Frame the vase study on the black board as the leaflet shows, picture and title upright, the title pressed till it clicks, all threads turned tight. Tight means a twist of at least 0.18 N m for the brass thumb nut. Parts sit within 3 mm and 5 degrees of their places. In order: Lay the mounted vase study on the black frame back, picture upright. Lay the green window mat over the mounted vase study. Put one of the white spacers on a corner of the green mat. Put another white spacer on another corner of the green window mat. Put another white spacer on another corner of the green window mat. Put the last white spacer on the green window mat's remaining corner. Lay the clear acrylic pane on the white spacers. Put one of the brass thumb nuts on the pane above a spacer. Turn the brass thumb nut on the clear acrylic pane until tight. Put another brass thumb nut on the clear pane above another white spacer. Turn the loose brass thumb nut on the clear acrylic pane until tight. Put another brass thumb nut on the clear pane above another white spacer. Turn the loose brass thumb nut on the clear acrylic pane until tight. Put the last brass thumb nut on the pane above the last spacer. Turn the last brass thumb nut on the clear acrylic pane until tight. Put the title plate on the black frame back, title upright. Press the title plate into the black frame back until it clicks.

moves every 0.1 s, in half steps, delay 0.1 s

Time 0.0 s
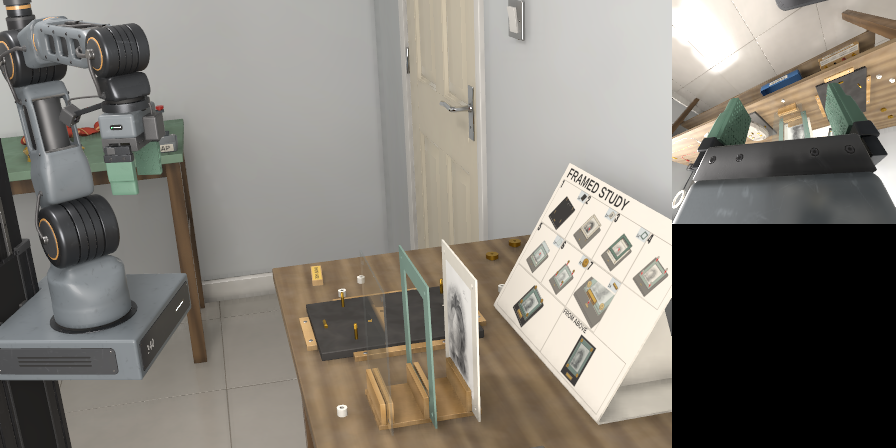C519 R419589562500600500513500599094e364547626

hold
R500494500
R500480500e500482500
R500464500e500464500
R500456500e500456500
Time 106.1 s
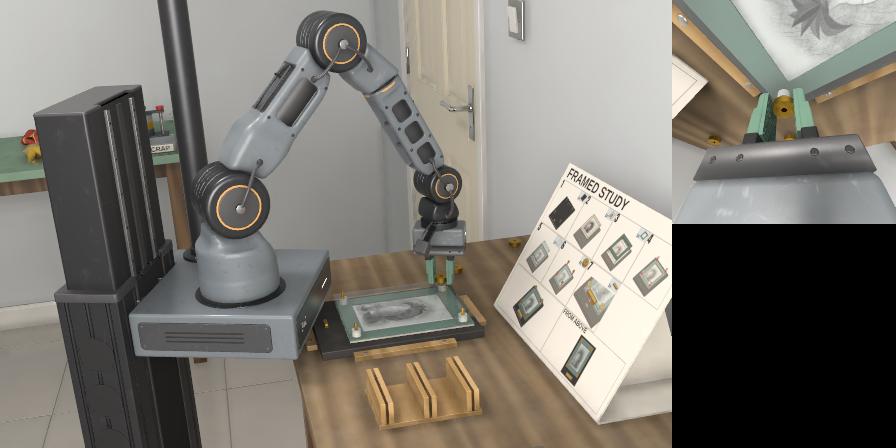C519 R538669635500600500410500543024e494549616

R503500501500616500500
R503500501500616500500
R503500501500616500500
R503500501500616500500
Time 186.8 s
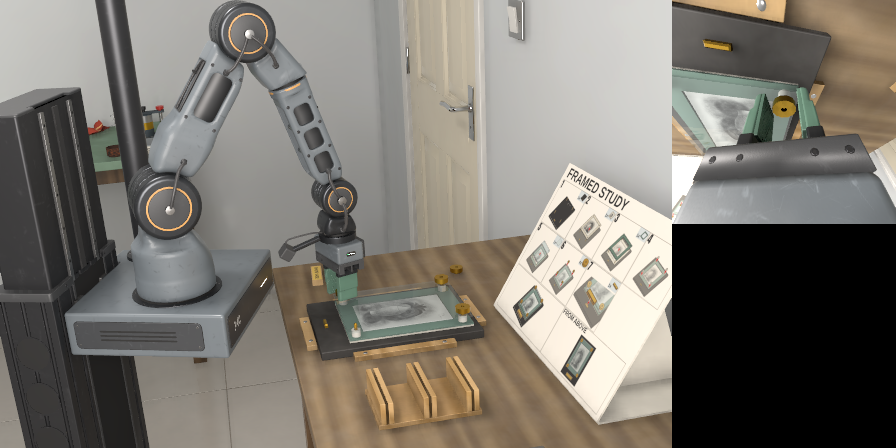C519 R490670627500600500452500588025e457542615

hold
R500500500500508500500
R500500500500548500500
R500500500500588500500
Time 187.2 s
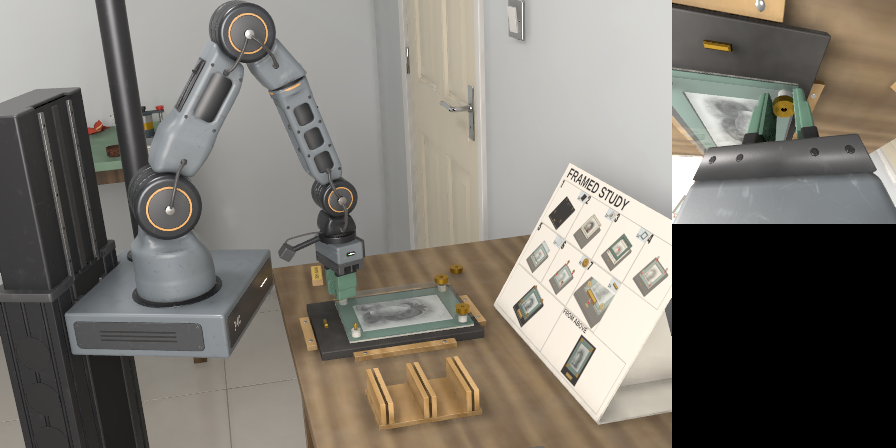C519 R490670627500600500458500591024e457542615

R500500500500604500500
R500500500500608500500
R502500499500610500500
R502500499500608500500
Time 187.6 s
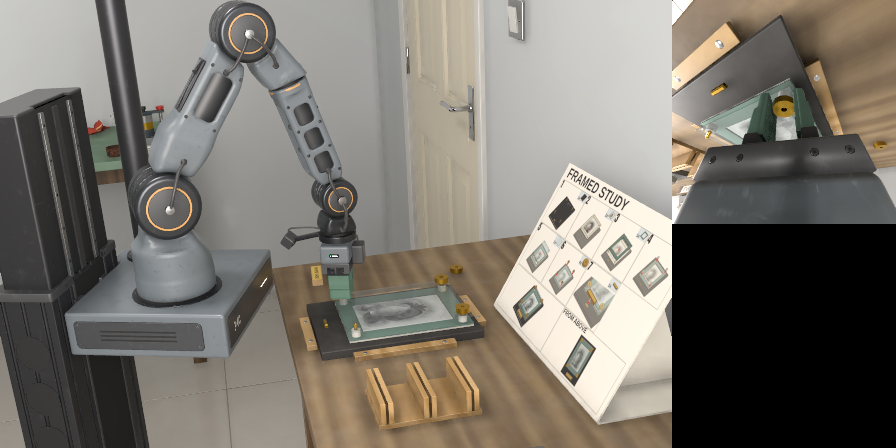C519 R490670627500600500536500593024e457542615

R502500499500608500500
R500500500500606500500
R500500500500592500500
R500500500500572500500
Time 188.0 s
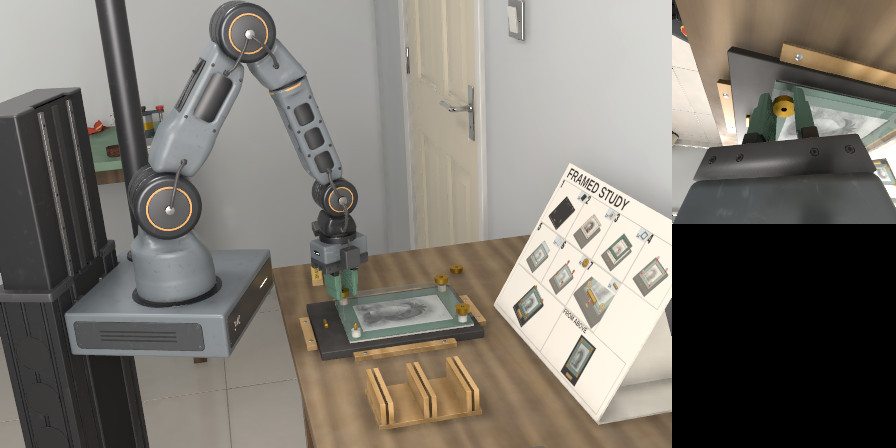C519 R490670627499600500592501540024e457542615

R500500500500542500500
hold
hold
R500500500500504500512
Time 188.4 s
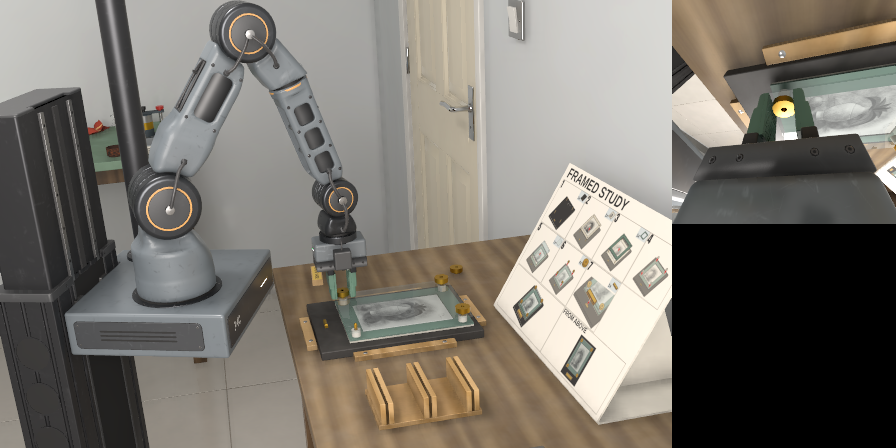C519 R490670627499600500599501517024e458542615

hold
hold
hold
hold
hold
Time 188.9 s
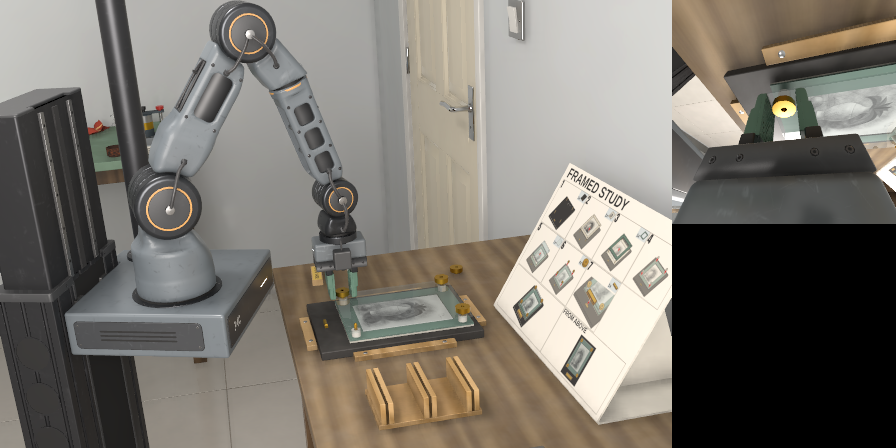C519 R490670627499600500599501515036e458542615

hold
hold
R503484501500498500510
R508468503500492500500
R522464514500478500500
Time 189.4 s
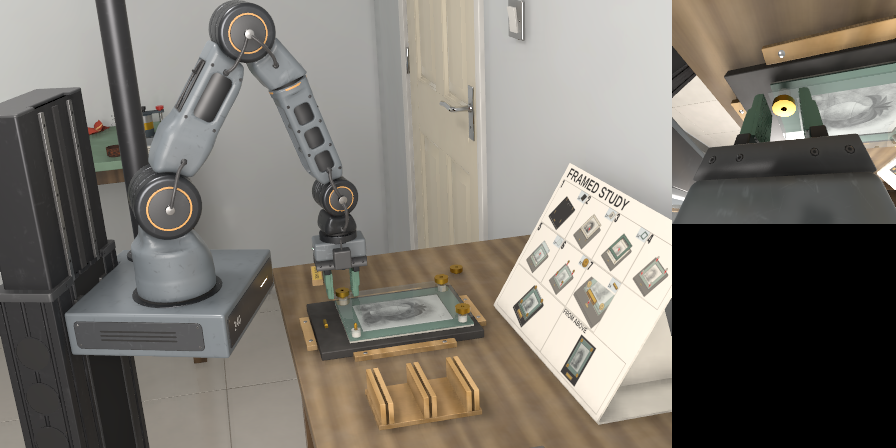C519 R491667628500600500599501516036e455541615

R538468527500460500500
R557482540500442500500
R572498549500428500500
R578508552500422500500
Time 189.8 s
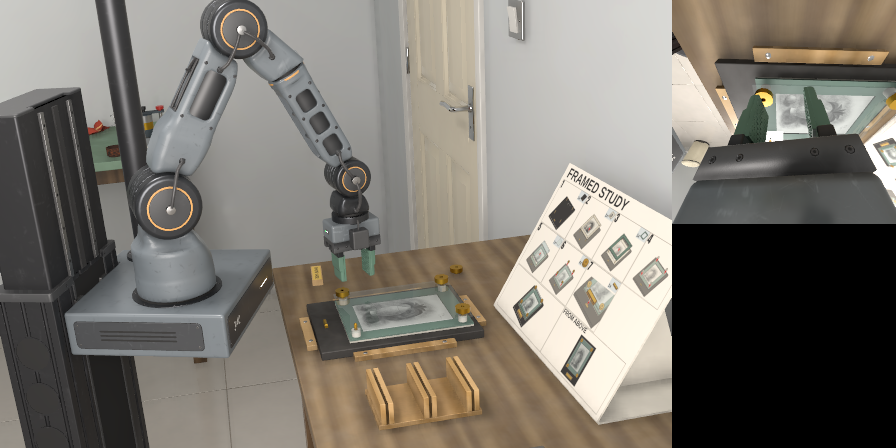C519 R503662636500600500583501556046e458543617

R579510554500420500500
R577508553502420499500
R578508552502420499500
R579508554500420500500
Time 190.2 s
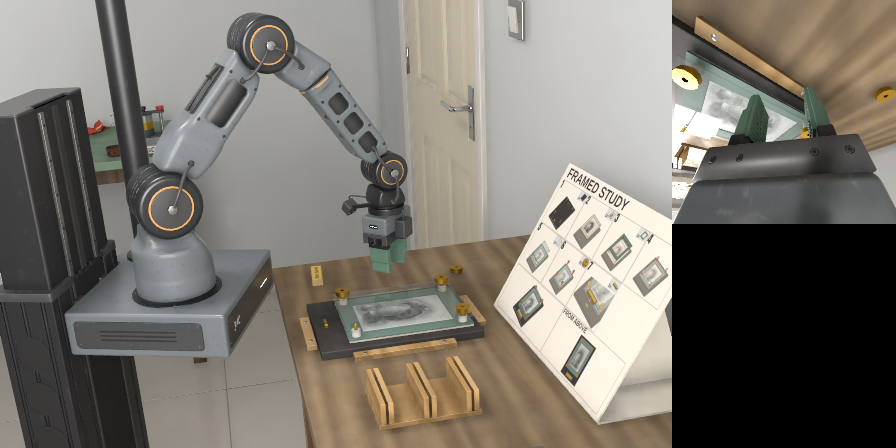C519 R518664646499600500543500590046e468552624

R579508554500420500500
R578508552502420499500
R578508552502420499500
R574508552501424497500
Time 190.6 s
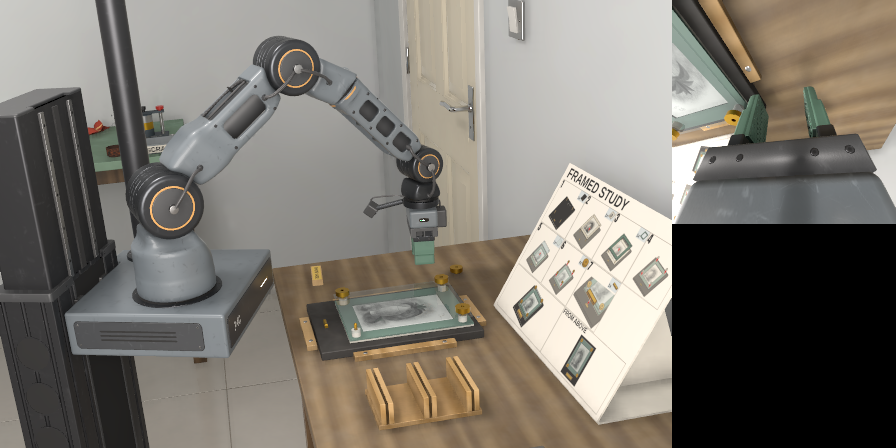C519 R537666660499600500475500597046e477565630

R568508548501430497500
R552504533500446500500
R534502522500466500500
R517500512501484497500
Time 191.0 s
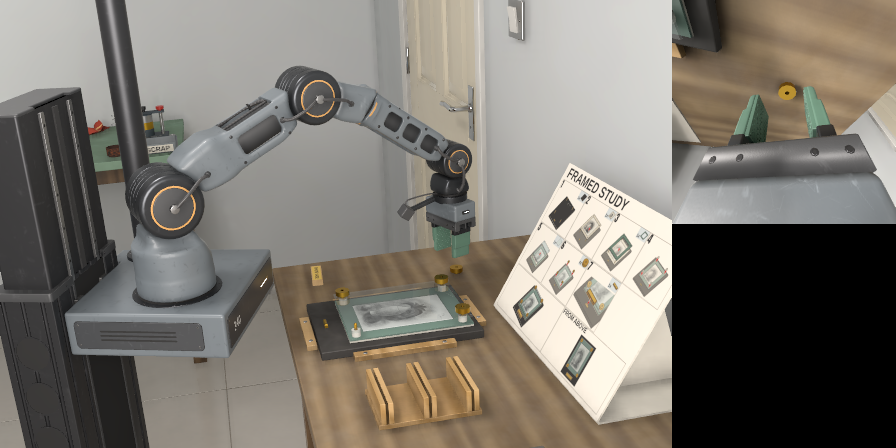C519 R548667667499600499440500580046e482578634

hold
hold
R501500497500500500500
hold
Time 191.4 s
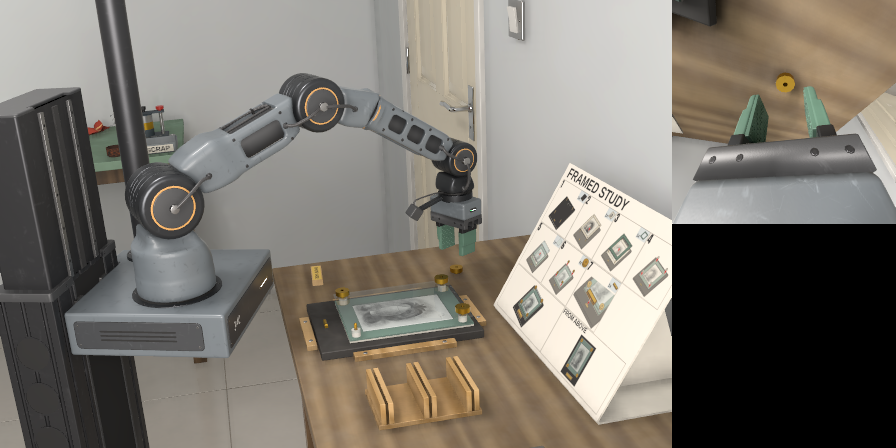C519 R549667668500600500437500577046e483578634

R500500500
hold
hold
R500512500
R498524501
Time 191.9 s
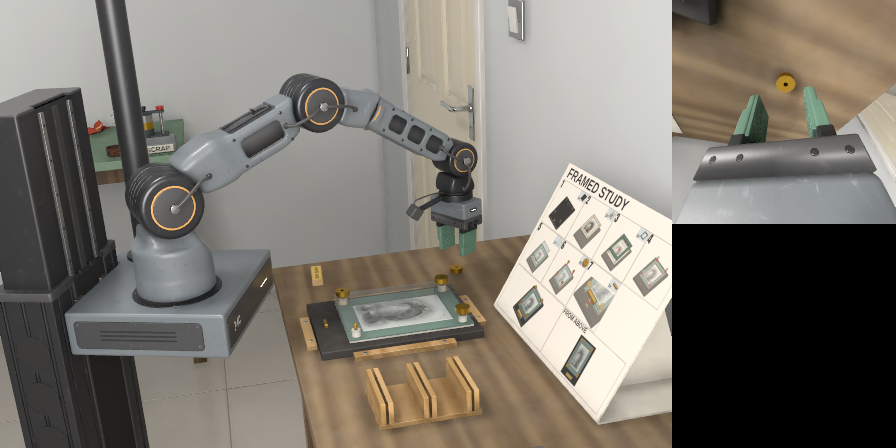C519 R549668668500600500437500577046e483579634

R496538502
R496546502
R498544501
R498534501
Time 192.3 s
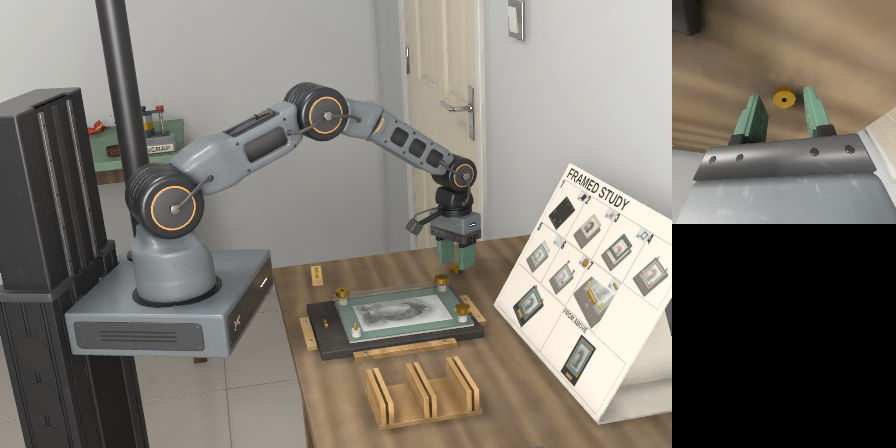C519 R549677669499600500437500577046e484584635

R498520501
R500510500
R500506500
hold
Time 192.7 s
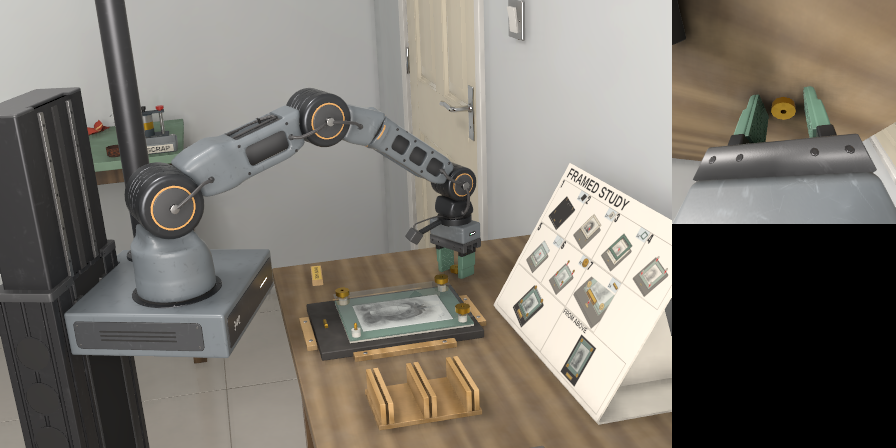C519 R549680669500600500437500577046e485585635

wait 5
R500504500500500500460
R500502500500500500460
R500500500500500500460
hold
R500500500500500500460
R499500498500500500466
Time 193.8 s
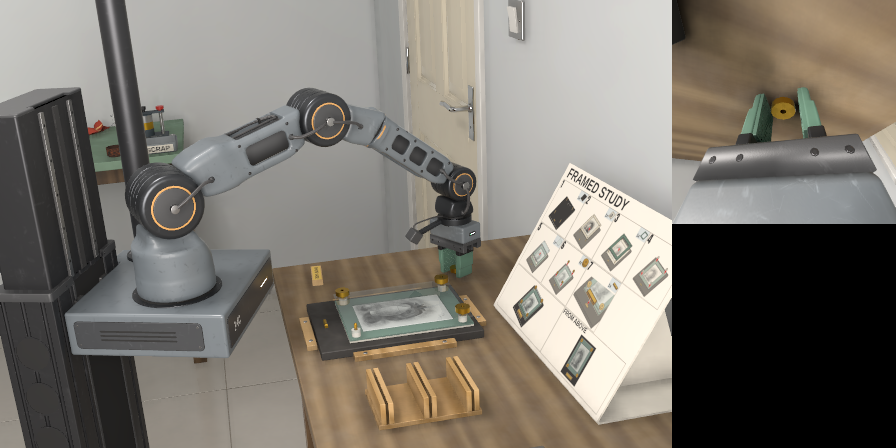C519 R549680669500600500437500577027e485585635

hold
hold
hold
R500482500
R499462498
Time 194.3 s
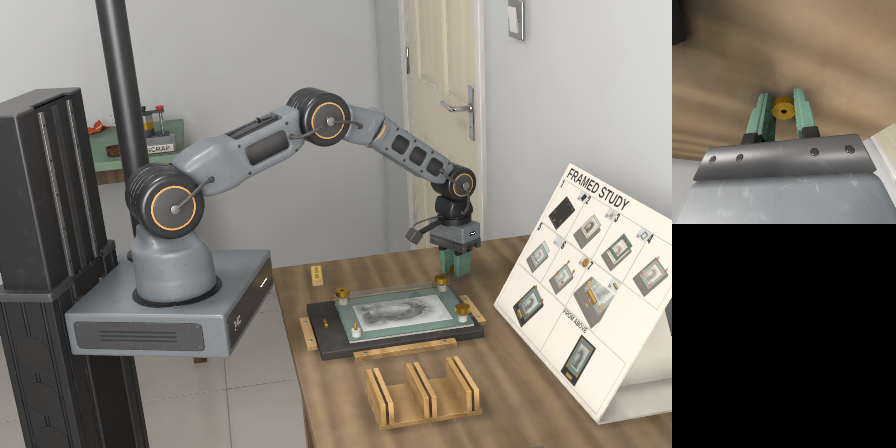C519 R548680669500600500437500577026e484584635

R493440490500496500500
R485432476500488500500
R468444453500476500500
R451466430500466500500
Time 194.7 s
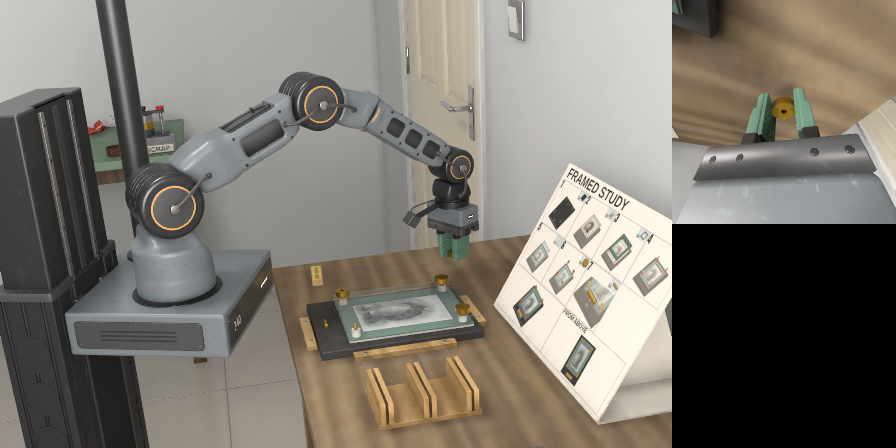C519 R546667665500600500431500573026e480571631

R440484415500458500500
R435492404498454501500
R432496403499452503500
R432498403499452503500
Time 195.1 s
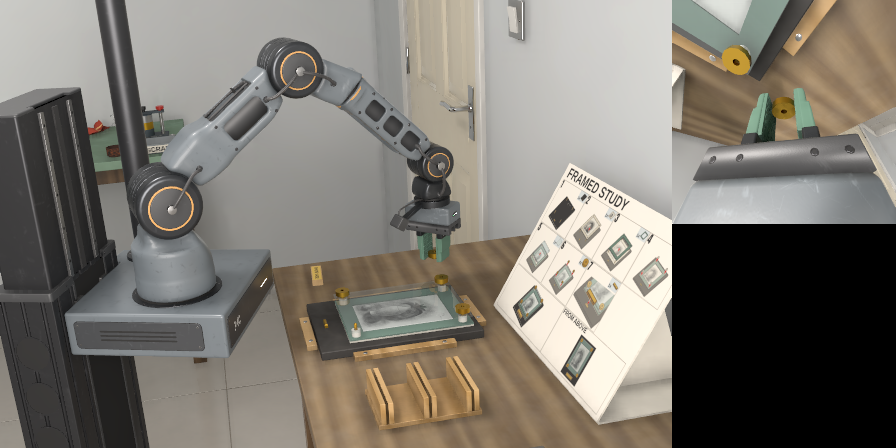C519 R533663646500600500412500547026e472556621

R432496403498452501500
R432496403500452500500
R432496403500452500500
R434496402498452501500
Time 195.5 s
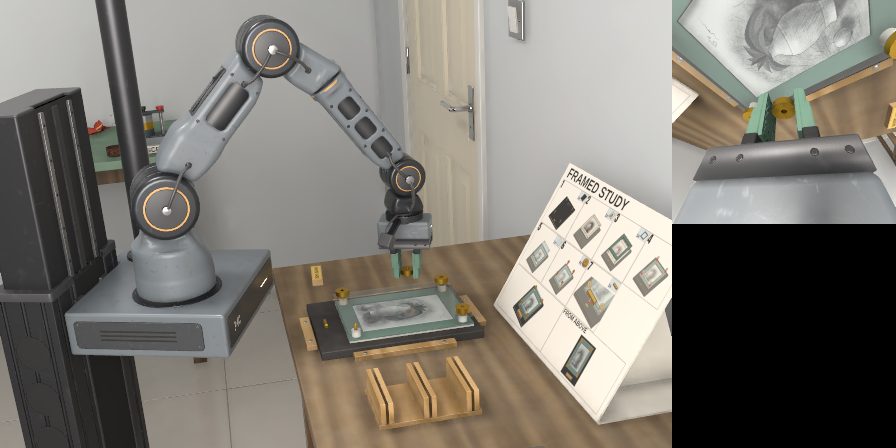C519 R518663624500600501401500512026e464546610

R434496402498452501500
R435498404498454501500
R440502411498456501500
R447506421498460501500
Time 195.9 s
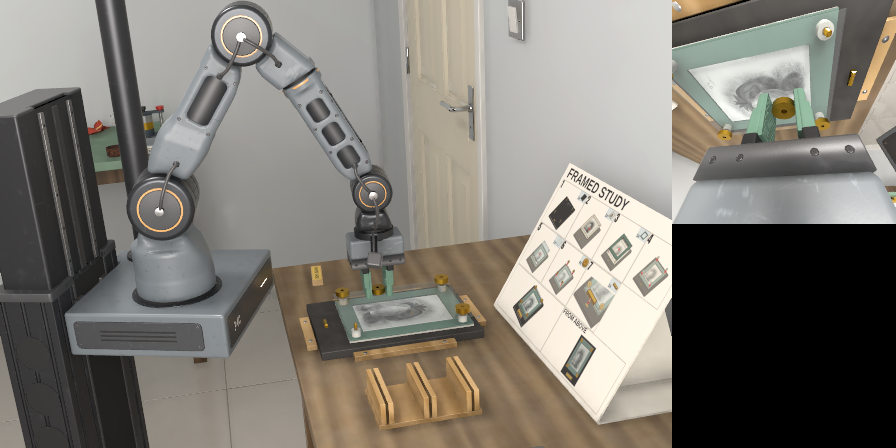C519 R502662601500600500404500472026e456540601

R465512446500474500500
R480514470500486500500
R492508486498492501500
hold
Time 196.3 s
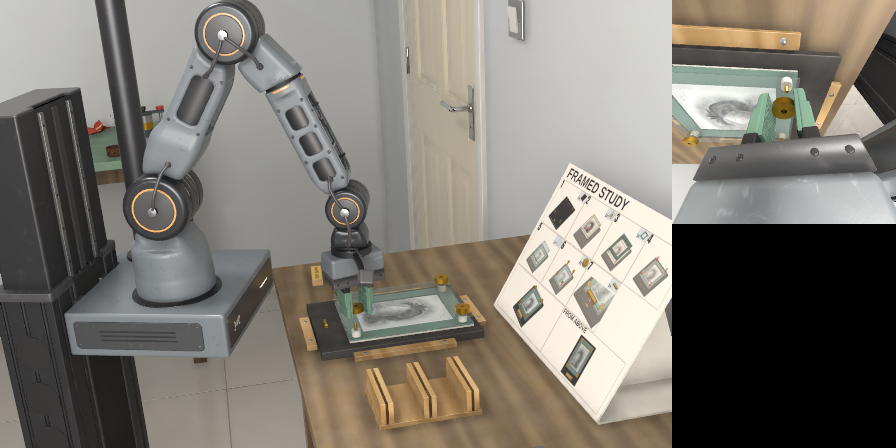C519 R496664593500600500409500459026e455540597

hold
R503500501
hold
hold
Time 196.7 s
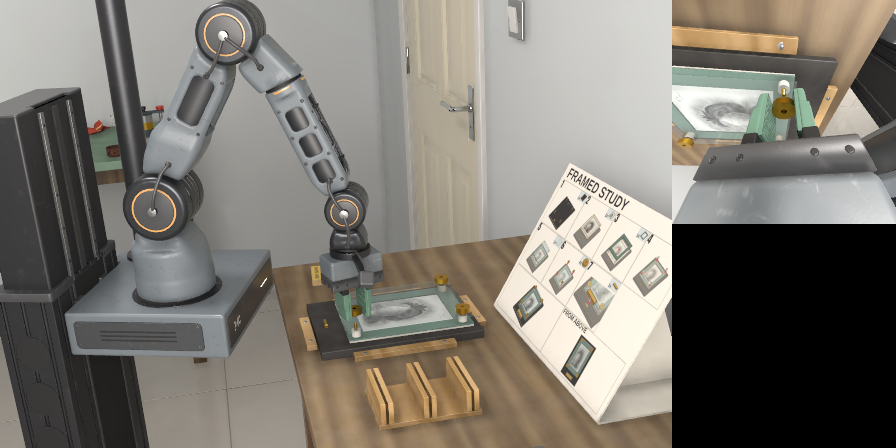C519 R496664593499600500409499459026e456540597

hold
R500510500
R501520502
R501518502
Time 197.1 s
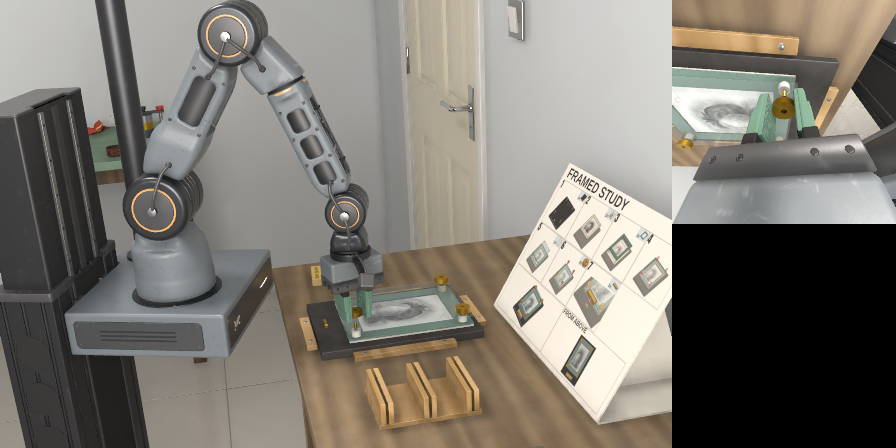C519 R496667593499600500409499459026e458541597

R500512500
R500514500
R500518500
R500512500
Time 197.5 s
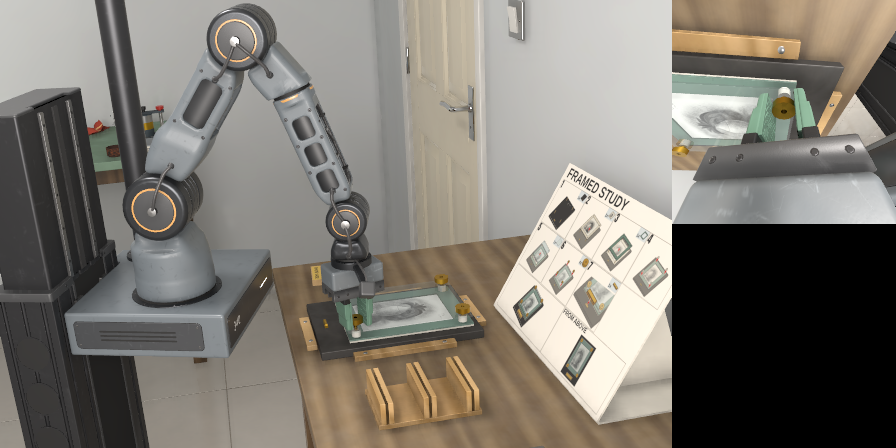C519 R496670593499600500409499459025e461543597

hold
R500504500
hold
R500504500500508500500
R500502500500548500500
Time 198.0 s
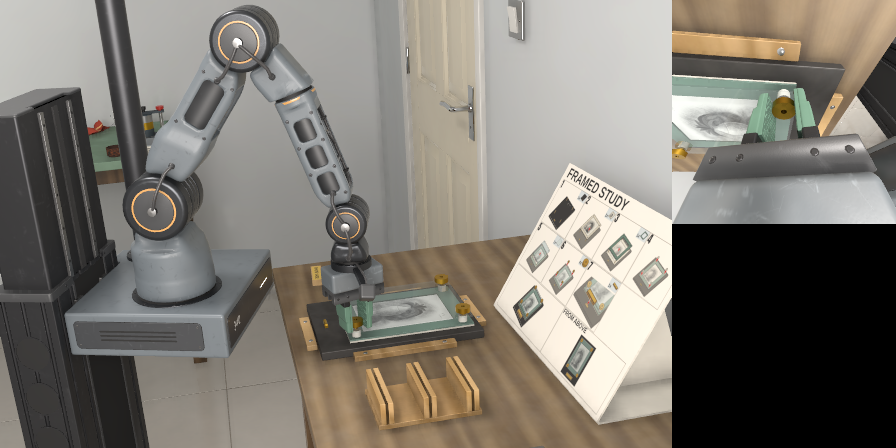C519 R496670593499600500408499461025e461543597

R500502500500590500500
R502502499500608500500
R502502499500612500500
R502502499500612500500
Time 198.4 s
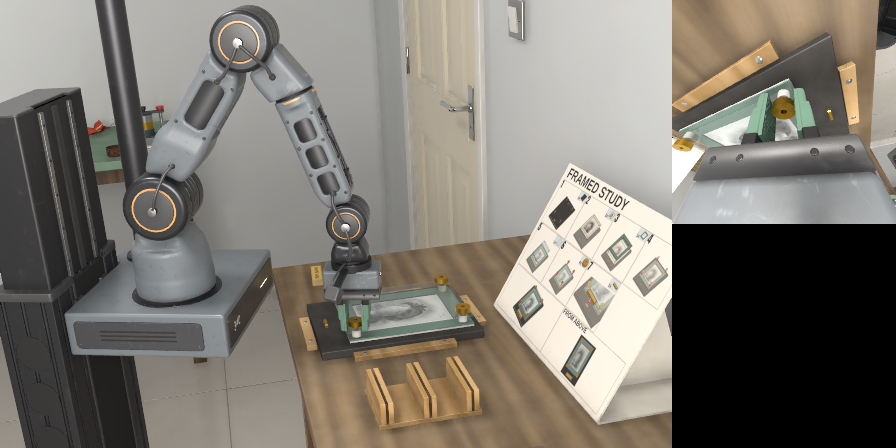C519 R496670593499600500406499534025e461543597

R502502499500612500500
R502502499499612498500
R502502499499612498500
R502502499500614500500
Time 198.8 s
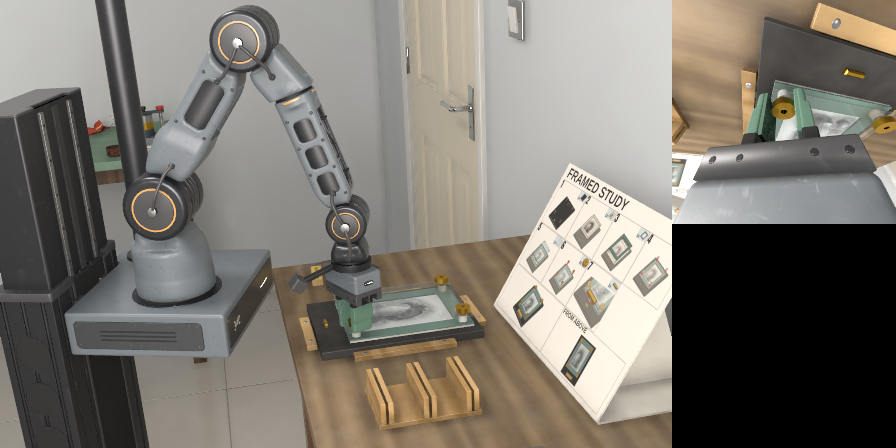C519 R496670593500600500463500593025e461543596

R502502499500612500500
R502502499500612500500
R502502499500612500500
R502502499500612500500
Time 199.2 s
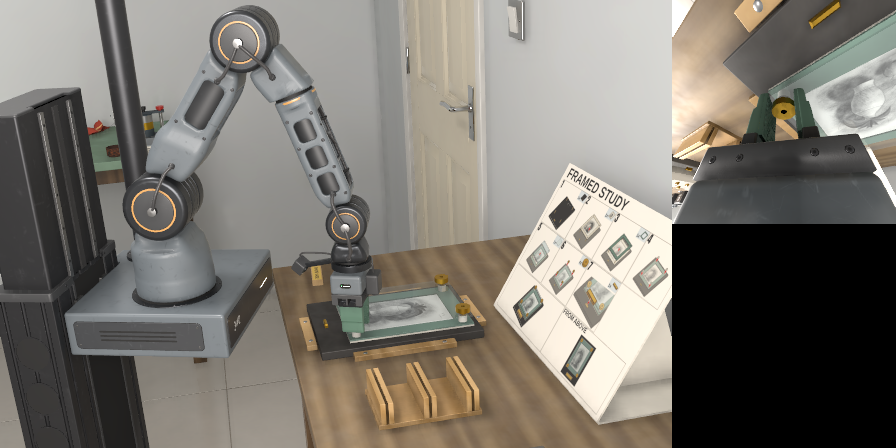C519 R496670593499600500545500589025e461543596

R502502499500612500500
R502502499500612500500
R502502499500614500500
R502502499500614500500
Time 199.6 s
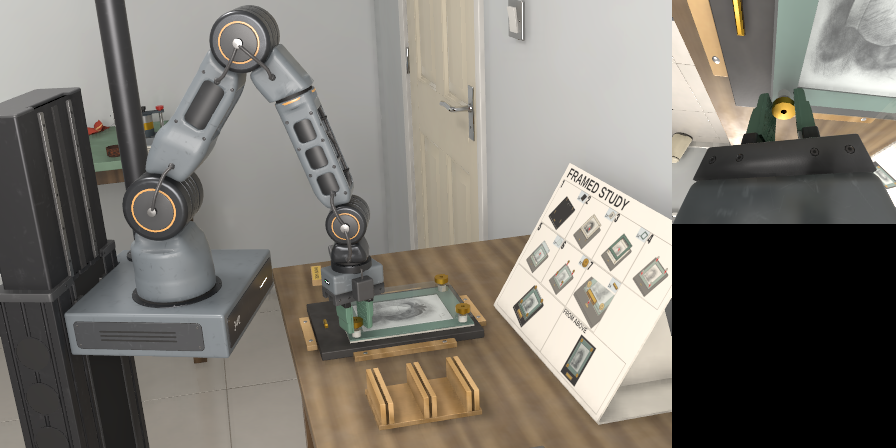C519 R496670593499600500599501515025e461543596

R501502497500612500500
R501502497500612500500
R500502500500612500500
R500502500500614500500
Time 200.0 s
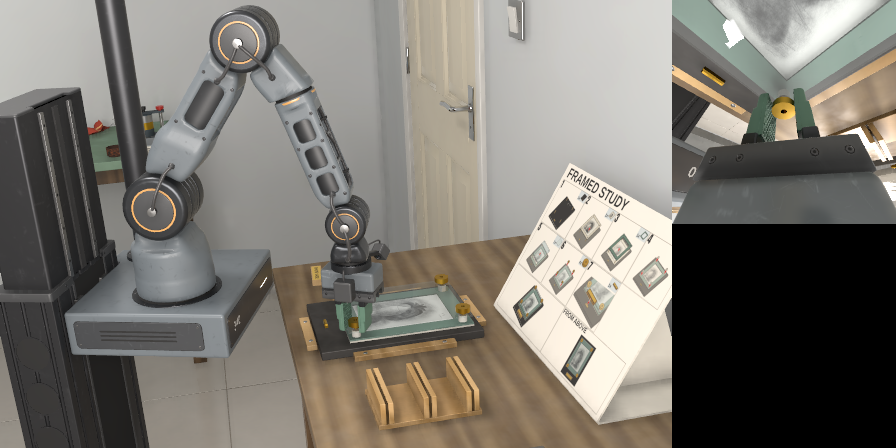C519 R496670593499600501583501444025e461543596

R502502499500612500500
R502502499498612501500
R502502499498606501500
R502502499500566500500
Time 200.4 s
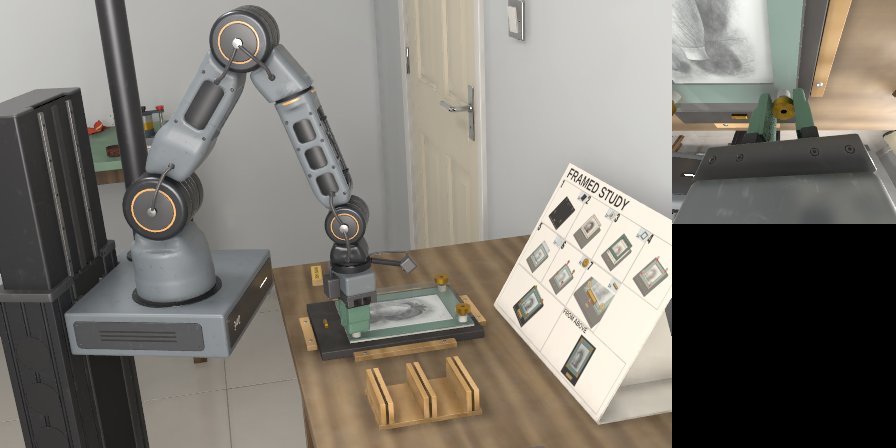C519 R496670593499600500510500400024e461543596

hold
R502500499500504500500
hold
hold
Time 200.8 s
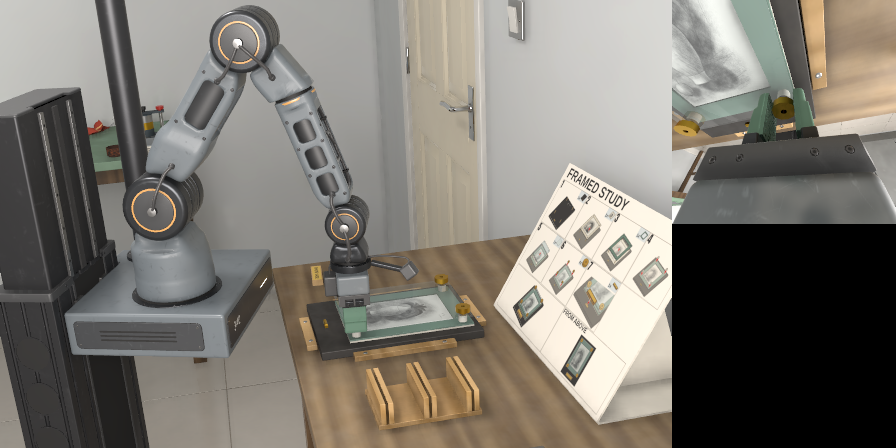C519 R496670593499600500505500400024e461543596

R502502499500500500510
R502502499500500500508
hold
hold
R500498500500492500500
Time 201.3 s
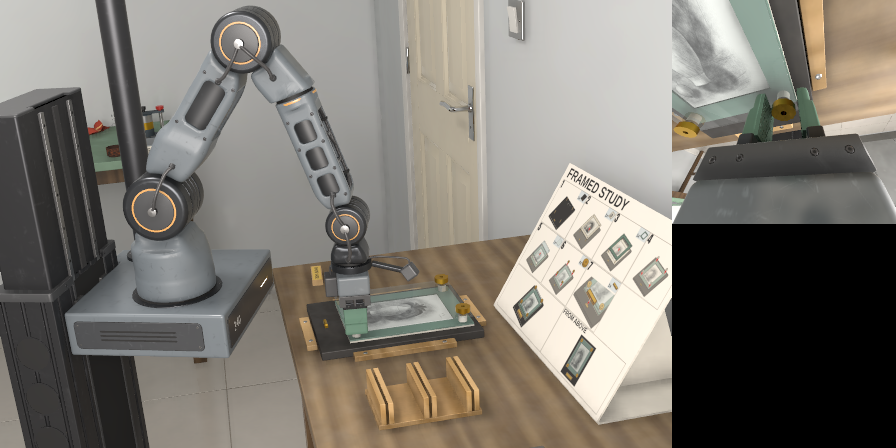C519 R496671593499600500506500400032e461543596

R500494500500454500500
R500492500500412500500
R500494500500392500500
R500498500500390500500
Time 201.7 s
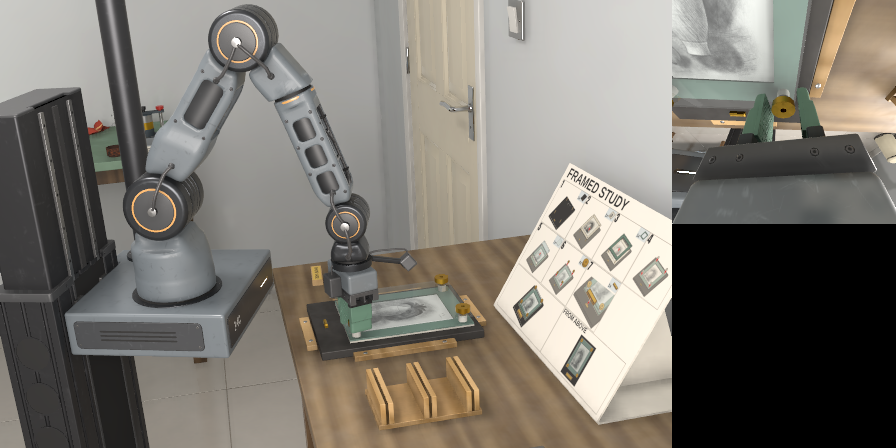C519 R496669593499600500558500418032e460543596

R500500500500390500500
R500500500500390500500
R500500500500388500500
R500500500500388500500
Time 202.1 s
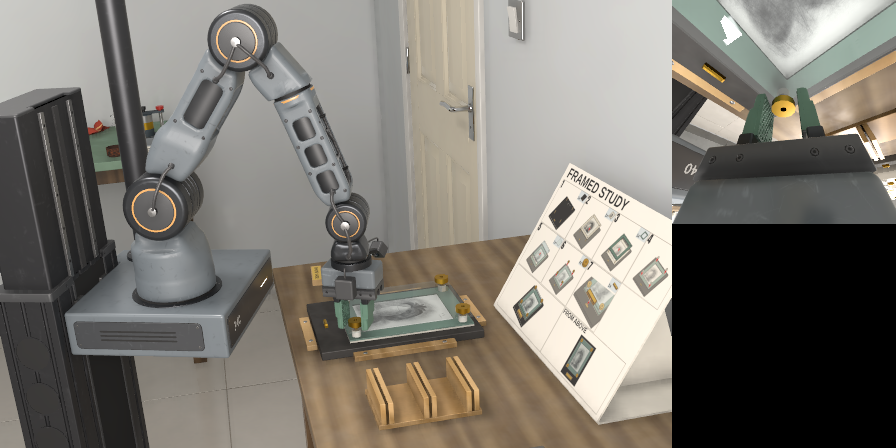C519 R496669593500600500600500500032e460543597

R500500500500390500500
R500500500500390500500
R500500500500390500500
R500500500500390500500
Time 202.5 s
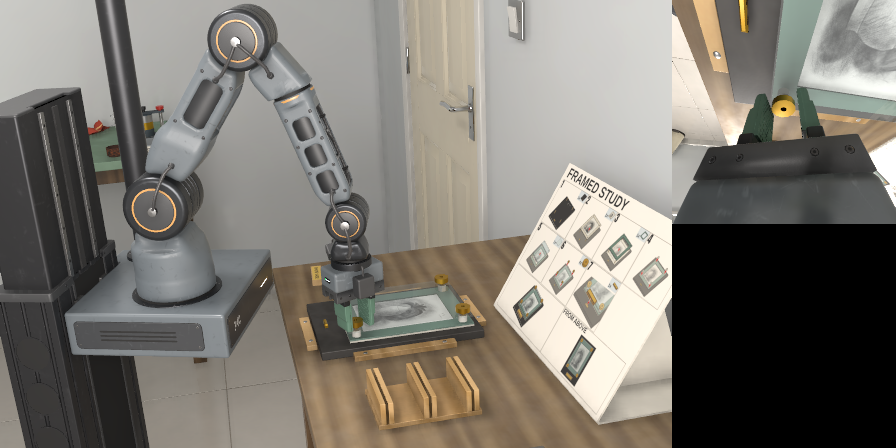C519 R496669593500600500574500567032e460543597

R500500500500388500500
R500500500500390500500
R500500500500390500500
R500500500500388500500
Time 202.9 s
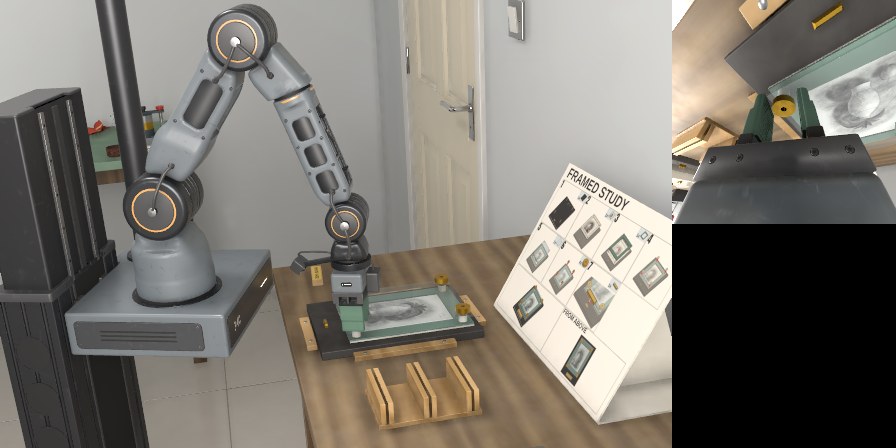C519 R496669593500600500500500600032e460543597

R500500500500388500500
R500500500500390500500
R499500498500390500500
R499500498500388500500
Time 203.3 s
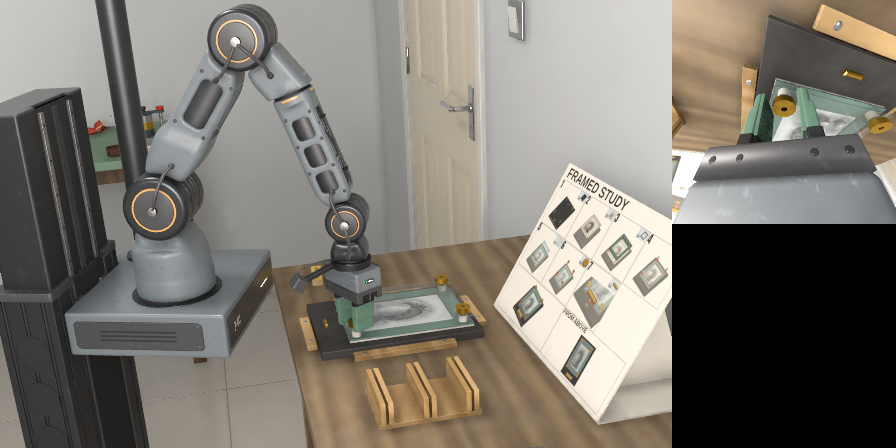C519 R496669593500600500425500566032e460543596

R500500500500390500500
R500500500500390500500
R500500500500388500500
R500500500500390500500
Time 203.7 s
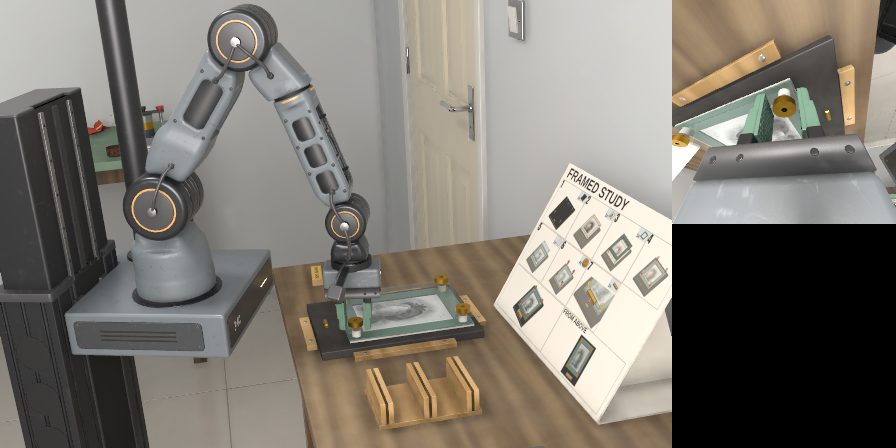C519 R496669593499600500403499477032e460543596

R500500500499390498500
R500500500499396498500
R500500500500436500500
R500500500500478500500
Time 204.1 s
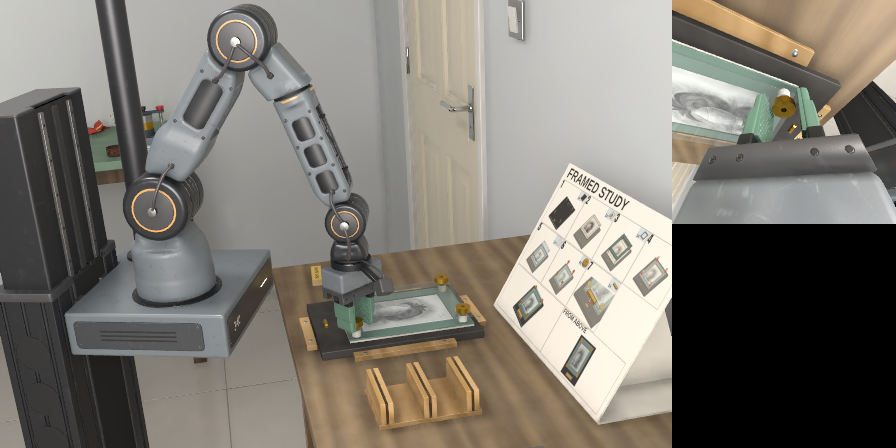C519 R496669593500600500433500426032e460543596

hold
R500500500
R500500500500502500468
hold
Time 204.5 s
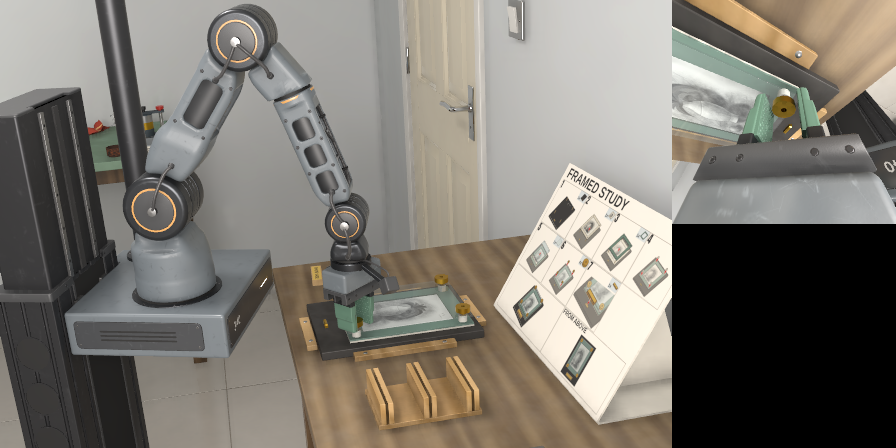C519 R496669593500600500433500426032e460543596

hold
hold
hold
hold
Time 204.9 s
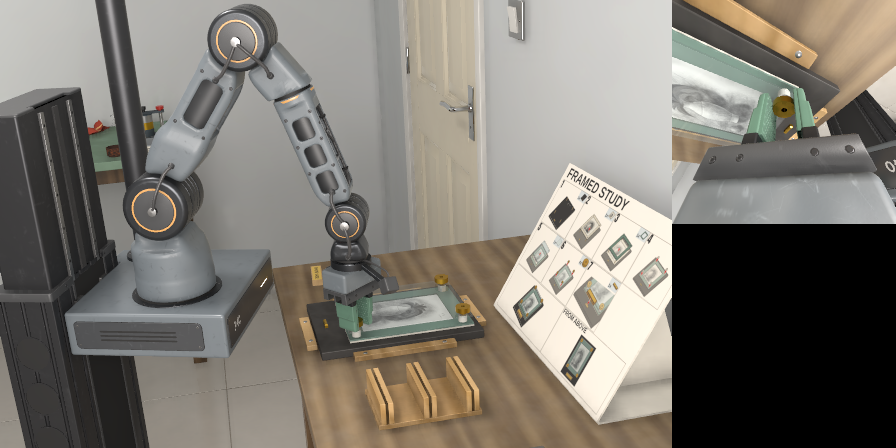C519 R496669593500600500433500426024e460543596

R500500500500508500500
R500500500500546500500
R500500500500588500500
R500500500500606500500
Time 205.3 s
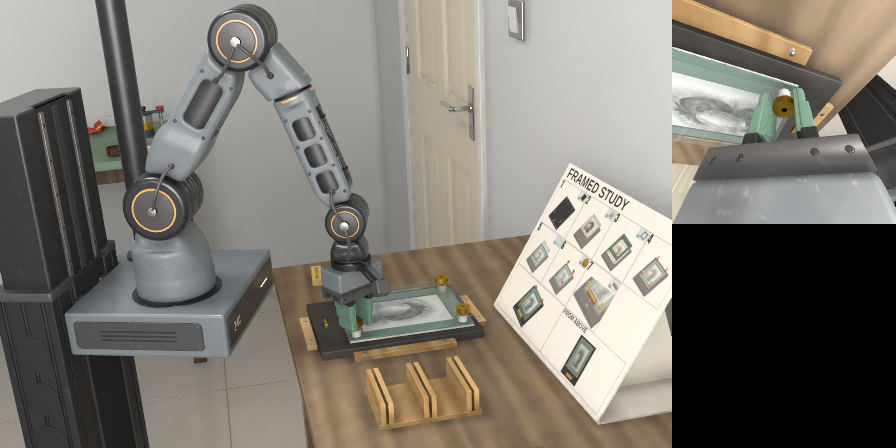C519 R496669593500600500412500453024e460543596

R500500500500610500500
R500500500500612500500
R500500500500612500500
R500500500500612500500
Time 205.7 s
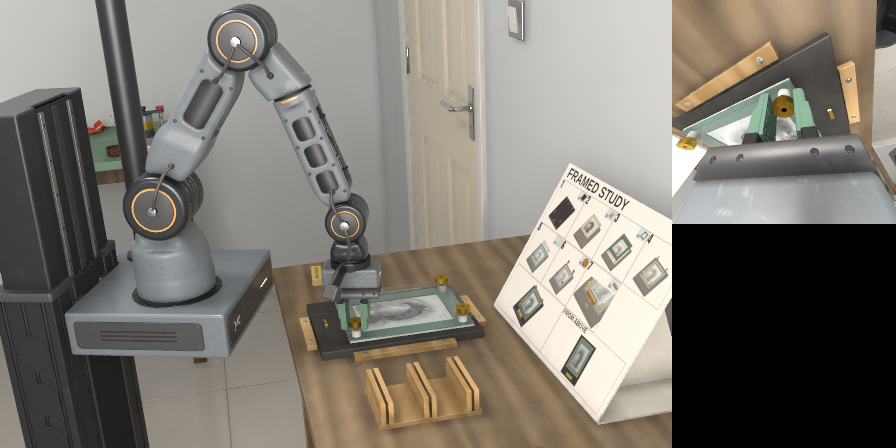C519 R496669593500600500406500535024e460543597

R502500499500610500500
R502500499500610500500
R502500499500610500500
R502500499500612500500
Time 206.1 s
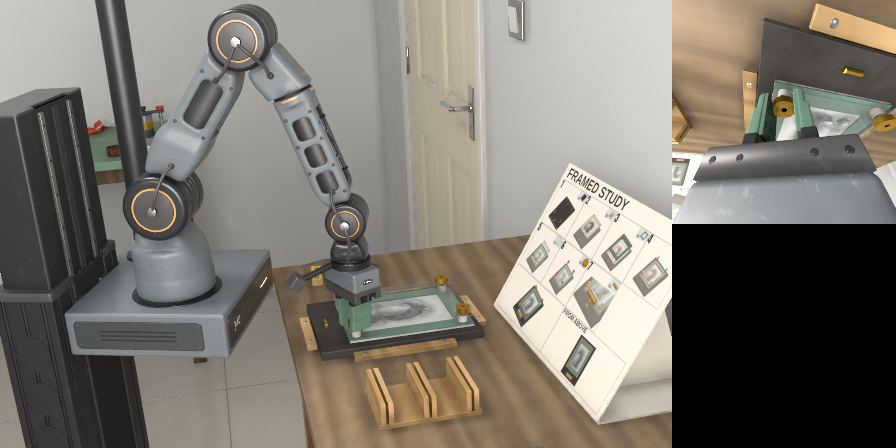C519 R496669593499600500464500593024e460543597

R502500499500612500500
R502500499500612500500
R502500499500610500500
R502500499500612500500
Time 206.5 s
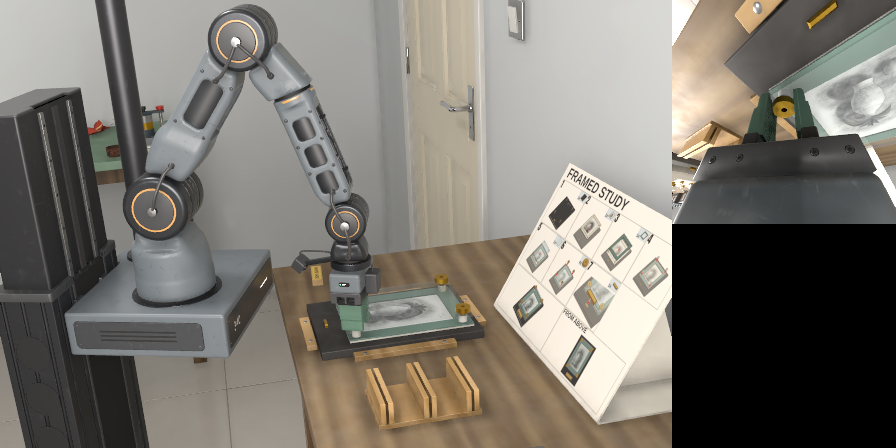C519 R496669593499600500546500589024e460543597

R502500499500612500500
R502500499500612500500
R502500499500612500500
R502500499500612500500
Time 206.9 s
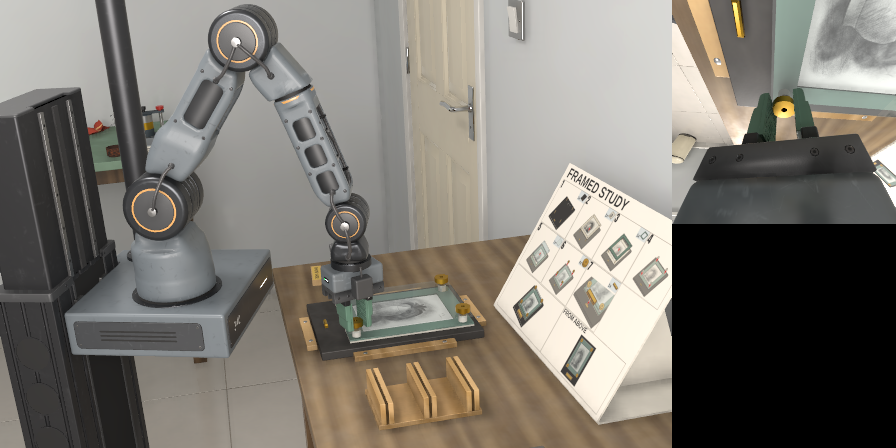C519 R496670593499600500597501524024e460543597

R501500497500612500500
R501500497500610500500
R501500497500612500500
R499500498500612500500
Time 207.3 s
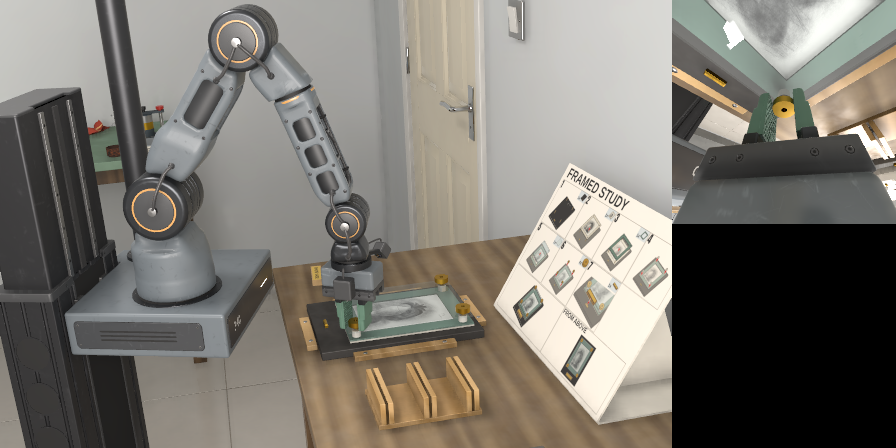C519 R496670593500600500582501442024e460543596

R500500500500610500500
R500500500500610500500
R500500500500604500500
R500500500500564500500
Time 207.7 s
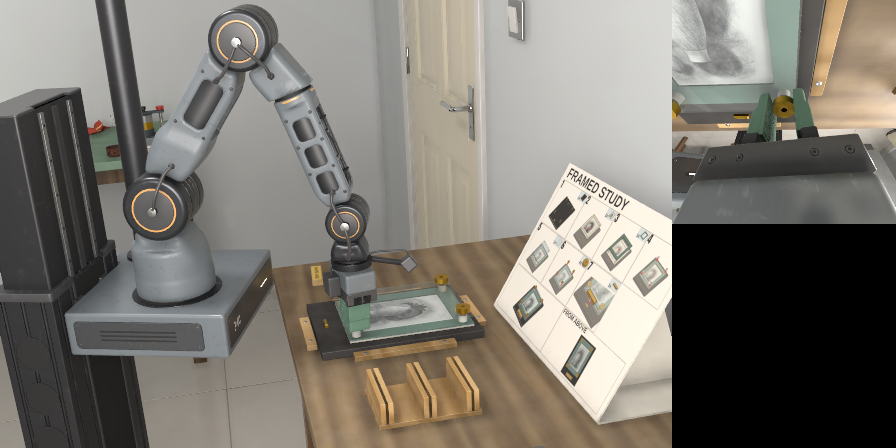C519 R496670593500600500507500400024e460543596

R500500500500522500500
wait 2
R500500500500500500510
R500500500500500500508
hold
